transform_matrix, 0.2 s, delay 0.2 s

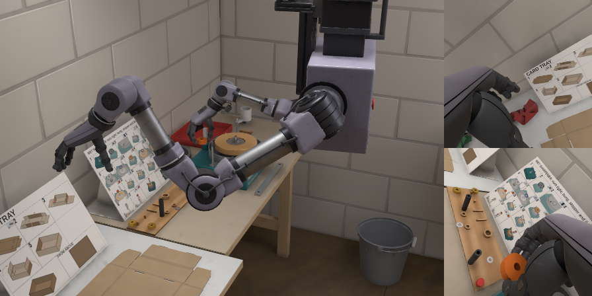R 542 -442 214, 0 0 -100, 88 47 0, 35, tips 15 20 124, 23 71 125, 5 70 125, -12 42 56, -28 39 51. L 593 425 527, 0 0 -100, -100 0 0, 96, tips 15 12 123, 26 -105 124, 5 -106 125, -16 -106 122, -40 -102 103. Base. Camera -54 1637 1202, 22 -88 -43, -97 -23 -1
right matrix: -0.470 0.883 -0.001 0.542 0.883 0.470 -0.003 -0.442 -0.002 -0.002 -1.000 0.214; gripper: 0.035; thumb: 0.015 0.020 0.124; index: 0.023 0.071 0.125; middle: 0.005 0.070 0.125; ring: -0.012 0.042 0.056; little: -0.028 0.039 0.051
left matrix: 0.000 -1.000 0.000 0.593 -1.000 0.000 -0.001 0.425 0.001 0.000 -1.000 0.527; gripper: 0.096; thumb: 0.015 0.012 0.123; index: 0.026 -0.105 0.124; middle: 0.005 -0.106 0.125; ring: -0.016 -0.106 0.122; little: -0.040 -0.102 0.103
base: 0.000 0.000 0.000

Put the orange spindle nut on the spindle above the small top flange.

right matrix: -0.615 0.788 -0.017 0.494 0.789 0.615 -0.004 -0.529 0.008 -0.016 -1.000 0.238; gripper: 0.020; thumb: 0.016 0.032 0.122; index: 0.023 0.065 0.124; middle: 0.005 0.064 0.123; little: -0.027 0.039 0.052
left matrix: 0.000 -1.000 0.000 0.593 -1.000 0.000 0.000 0.425 0.000 0.000 -1.000 0.527
